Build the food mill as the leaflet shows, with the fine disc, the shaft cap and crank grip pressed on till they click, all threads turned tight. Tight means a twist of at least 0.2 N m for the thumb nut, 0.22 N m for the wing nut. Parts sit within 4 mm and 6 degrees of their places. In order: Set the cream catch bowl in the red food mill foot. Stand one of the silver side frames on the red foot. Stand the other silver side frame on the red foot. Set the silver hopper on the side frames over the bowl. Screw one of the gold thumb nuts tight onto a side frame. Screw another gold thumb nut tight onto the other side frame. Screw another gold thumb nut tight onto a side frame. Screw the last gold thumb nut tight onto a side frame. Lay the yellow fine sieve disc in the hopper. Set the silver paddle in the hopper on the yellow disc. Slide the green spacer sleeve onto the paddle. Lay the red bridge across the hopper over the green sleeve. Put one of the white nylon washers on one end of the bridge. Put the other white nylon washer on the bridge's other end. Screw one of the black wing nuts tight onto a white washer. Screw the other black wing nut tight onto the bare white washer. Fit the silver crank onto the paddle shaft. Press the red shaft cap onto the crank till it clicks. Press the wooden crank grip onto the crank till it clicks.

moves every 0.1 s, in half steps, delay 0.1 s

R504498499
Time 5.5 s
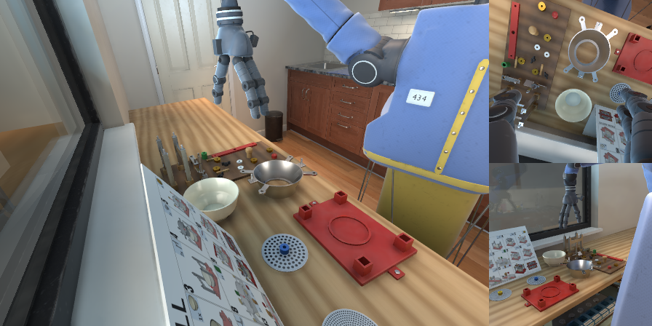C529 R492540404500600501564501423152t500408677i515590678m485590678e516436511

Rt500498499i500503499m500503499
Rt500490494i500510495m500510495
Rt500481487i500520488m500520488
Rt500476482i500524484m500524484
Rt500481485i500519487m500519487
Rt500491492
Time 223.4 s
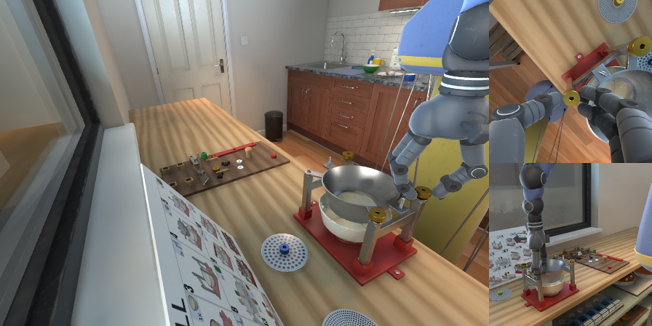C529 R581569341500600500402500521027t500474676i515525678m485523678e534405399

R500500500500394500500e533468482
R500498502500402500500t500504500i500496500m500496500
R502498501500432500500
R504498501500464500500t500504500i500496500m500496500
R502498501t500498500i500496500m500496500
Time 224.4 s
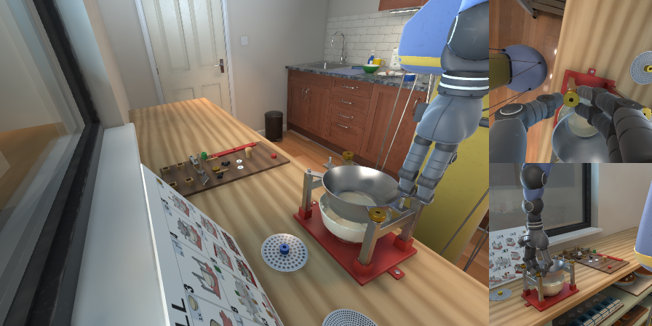C529 R580569341500600500417500444017t500479676i515520678m485517677e543396394

R502498500t500507498i500493498m500498500
R502498500500520500500m500498500
R503498497500560500500t500508497i500492497m500497499e478520511
R503498495500592500500t500509497m500496499
R503498495500604500500t500510497i500492498
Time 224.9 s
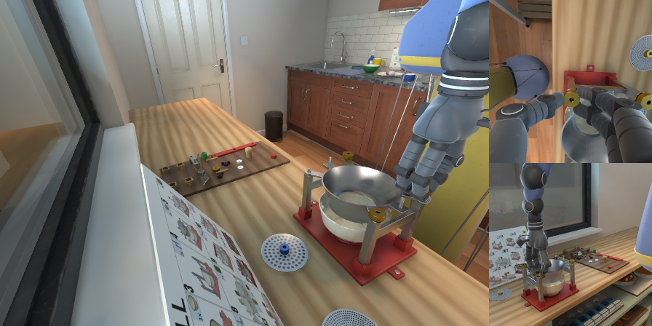C529 R581569341500600500405500468015t500479676i515519677m485515676e541398395

R501498496500608500500i500491498m500496499e463538519
R501496494500608502500t500511496
R500498492500608502500i500492497
R500498492499608502500
R499498494499606502500e469542518
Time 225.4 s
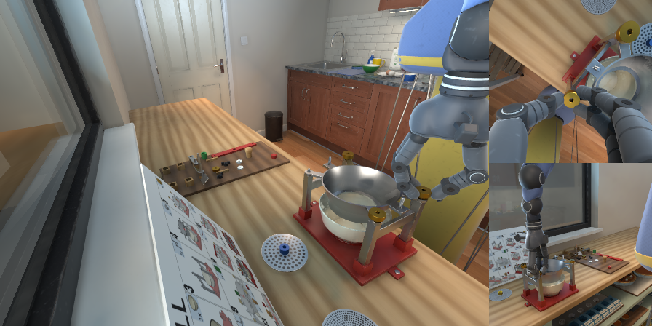C529 R581569340501600500420500560015t500479676i515518677m485515677e532407400

R497498495500606502500
R497498495500606502500e473538517
R497498497500608502500
R497500497499606502500e474538519
R496500499499604502500
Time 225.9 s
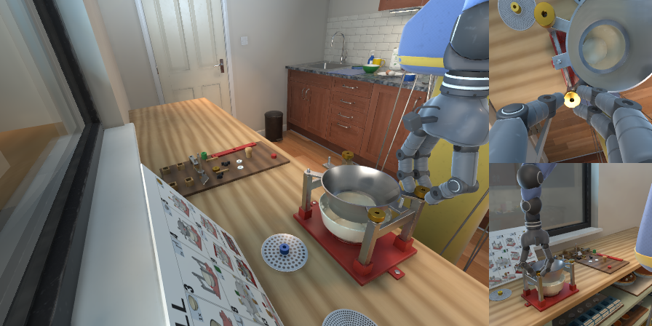C529 R580569340500600500502500600014t500480676i515519677m485516677e525417404

R496498499500602500500e481536515
R496498501500602500500
R498498500500602502500
R499498502500602502500e484538512
R499498502500602502500
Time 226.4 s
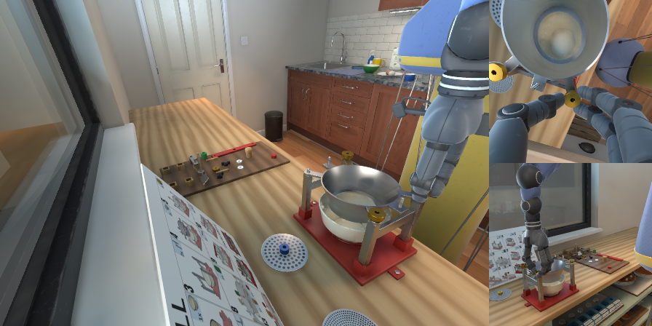C529 R579569340501600500581499558015t500481676i515519678m485516677e520427408

R500498502500600502500t500509497i500490497m500494498
R501498504500602502500e485536514
R501496504500602502500
R502496501500602500500e489528513
R502496501500602500500
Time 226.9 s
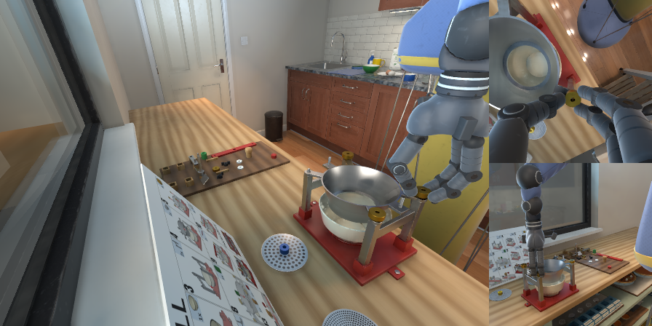C529 R579569341500600500596500471015t500481676i515520678m485516677e516436412

R504496501500600502500
R506496501500602502500
R506496501500602500500e492532510
R506496501500602500500
R506496501500602500500
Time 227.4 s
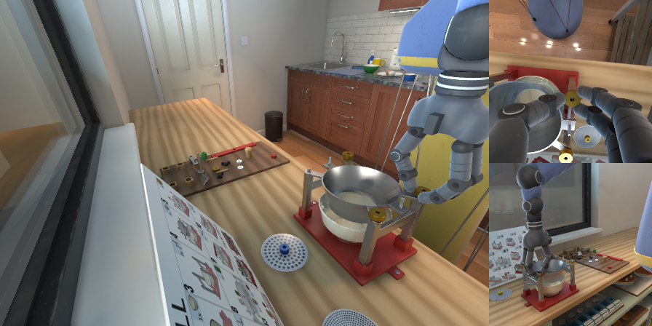C529 R579569341501600500536500407014t500481676i515520678m485516677e514444414

R508496498500602500500e492528510
R508494498500600500500
R507494496500578502500t500505498i500495498m500497499e498512500
Rt500501500i500501500m500501500e503492495
R505496497500490500500t500499500i500502500m500502500e508458490
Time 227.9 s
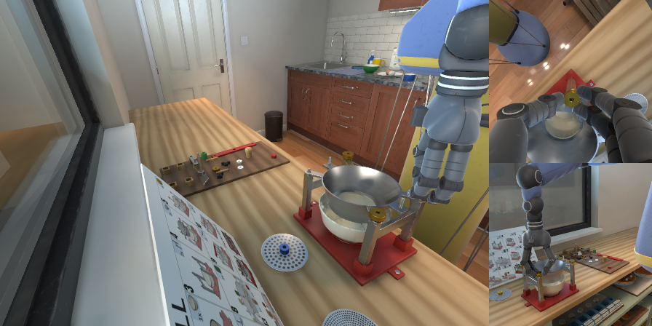C529 R580569342500600500458500409016t500479677i515519678m485515677e512451416

R504496499500448500500t500498499i500503500m500503500e506448492
R502496500500422500500t500497499i500504500m500504500
R500498500500410500500t500496499i500504500m500506500e502472500
R498500500500404500500t500497500i500503500m500506500
R498498500500404500500m500504501e505470497
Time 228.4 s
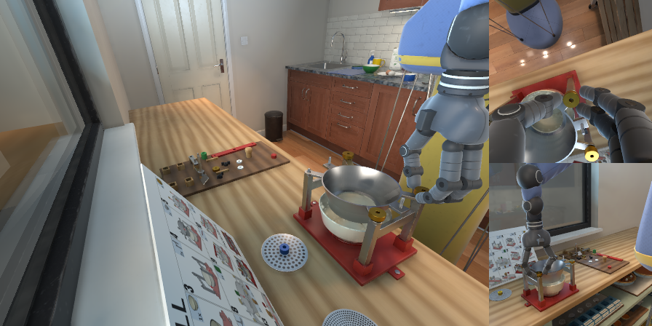C529 R580569341500600500512500401026t500474676i515524678m485522677e515441413

R500498500500406500500m500502501
R501498498500406500500e502490500
R501498496500404500500
R501498498500402500500
R501496498500402500500
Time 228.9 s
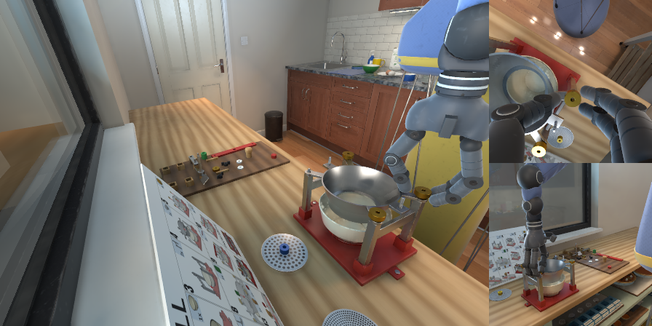C529 R579569341500600500583500445028t500474676i515525678m485525678e516435412

R503498497500400500500e510470491
R501498498500398500500
R503498497500396500500e517462486
R503498497500396500500
R503496497500396500500
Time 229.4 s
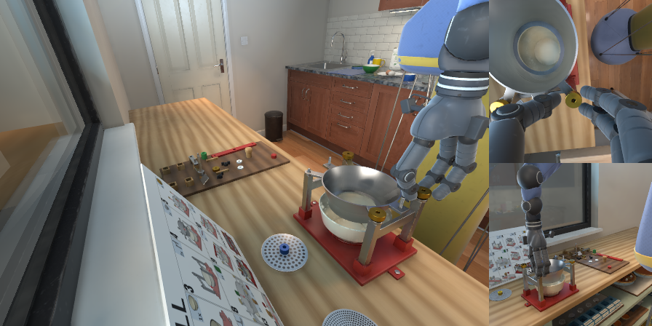C529 R579569340500600500595500532028t500474676i515525678m485525678e519427409

R504498499500396500500e519468485
R503498497500396500500
R506498499500396500500
R506498499500396500500e523464484
R506498501500396500500
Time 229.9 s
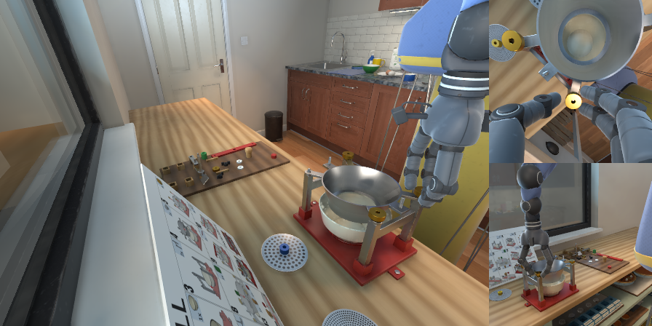C529 R579569340500600500529500596028t500474676i515525678m485525678e525418405

R506498501500396500500
R504498501500396500500e523468486
R504498501500394500500
R507498503500394500500e529466483
R505498503500396500500
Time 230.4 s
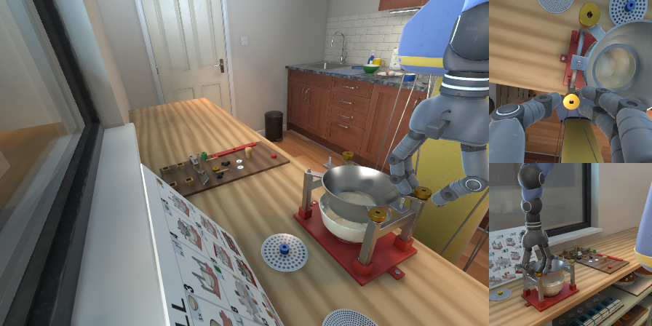C529 R580569340500600500439500580029t500474676i515525678m485525678e532408400

R504498501501396498500e529468485
R502498501502396500500
R502498500500396500500m500501500
R499498496498394499500e531468484
R500500502500394498500
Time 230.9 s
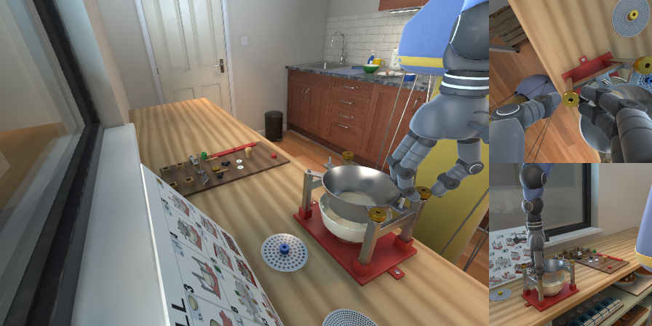C529 R581569341500600500400500498028t500474676i515525678m485524678e541399395

R500498502500408500500t500504500i500495500m500497500
R503498503500440500500m500496500e507496496
R502498501500470500500t500504500i500495500m500497501e491508504
R502498501500490500500t500498500i500495500m500496500
R502498500m500496500
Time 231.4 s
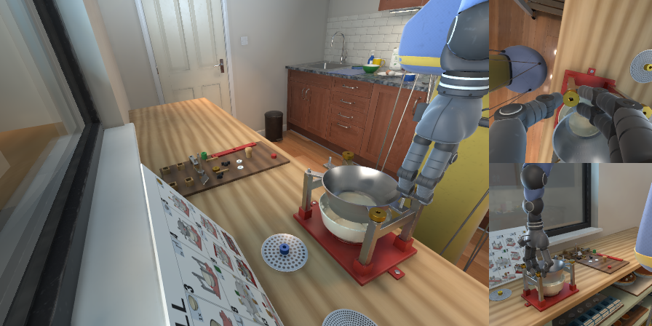C529 R580569341500600500417500444021t500477676i515520678m485521678e545394393

Rt500504499i500498499m500499499
Rt500509498i500496498m500498499
R504498499500516500500t500506499i500498499m500500499
R503496497500556500500i500496499m500499500
R503496495500590500500
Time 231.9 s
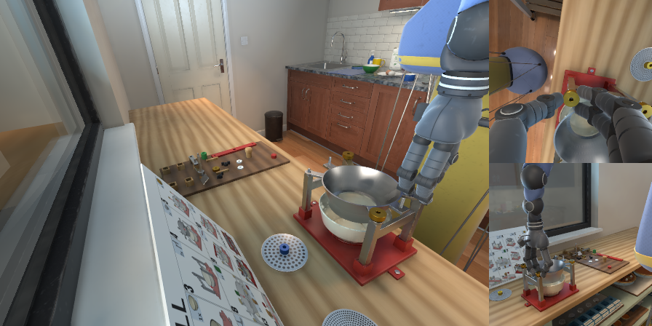C529 R580569341500600500413500451018t500478676i515519678m485518677e545394394

R503498495500604500500t500505498i500495498m500499500
R503498495500606502500t500507498i500495498m500498499e465536517
R503498495500606502500t500508497i500495498m500497499
R501496496500606502500t500510497i500494498m500496499e469536516
R501496496499608502500t500510496i500494498m500495498
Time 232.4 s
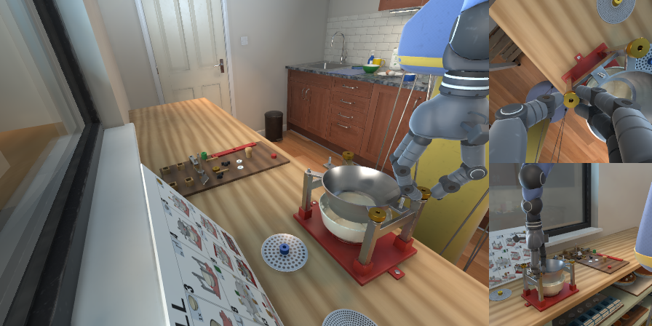C529 R581569340500600500409500541016t500478676i515517677m485517677e536403398

R499498496499608502500i500494498m500493498e469538518
R500498498500608500500t500511496i500493498m500492497
R499496496500606500500t500510497
R500498498500606502500i500494498e475538514
R500498498500606502500
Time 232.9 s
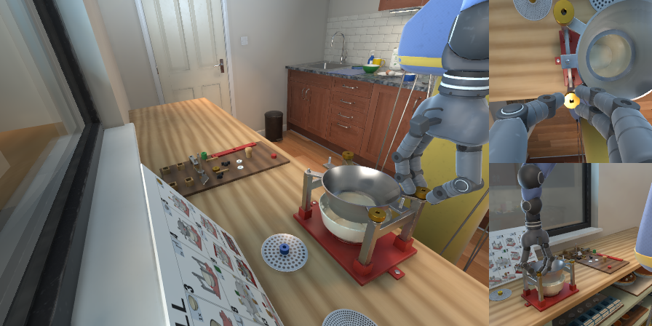C529 R580569340501600500482500598015t500480676i515516677m485518677e527413403

R500498498500604502500e477536516
R500498498500602502500
R500498498500602502500e479536515
R500496498498600500500
R500496500498600500500e481532517
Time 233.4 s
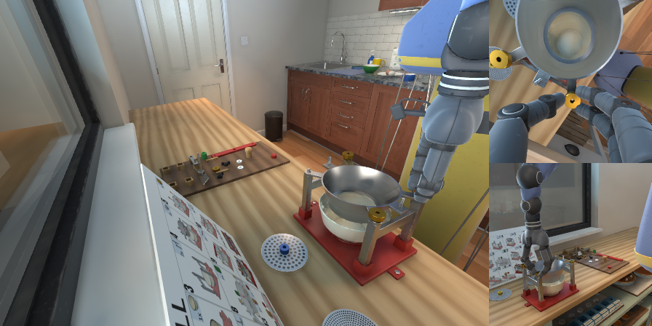C529 R579569340500600501568499573015t500481676i515517677m485519677e522423407

R500496500500602502500
R502498500500602502500t500508497m500489497
R502498500500602500500e485538514
R502496500500602500500
R502496500500602502500
